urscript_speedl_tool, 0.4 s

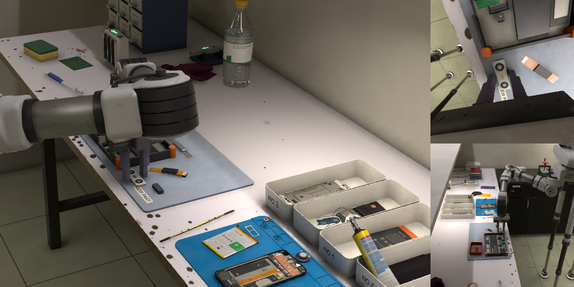R -134 775 1308, 0 100 0, 87 0 50, 30. Camera 1596, 2 47 88, 100 -5 0

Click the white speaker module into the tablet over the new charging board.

speedl(in_tool([0.000, 0.000, 0.000, 0.00, 0.00, 0.00]), a=5)
rq_move(252)
